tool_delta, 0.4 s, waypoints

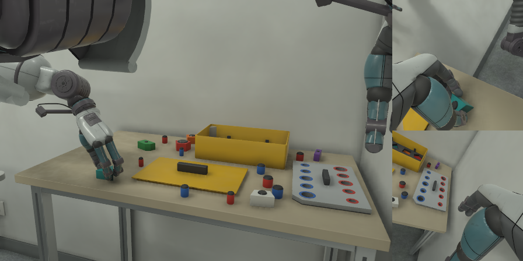R 283 114 465, 0 100 0, 58 0 81, 119, tips 21 -14 152, 30 130 154, 6 130 155. L -243 325 815, 18 97 13, -68 3 74, 32, tips 21 -30 154, 30 -81 155, 6 -84 154. Base. Camera 351, 0 25 97, 100 -2 0

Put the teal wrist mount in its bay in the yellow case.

L496500484500500499482t501491498i500505498m500505498 B500500500
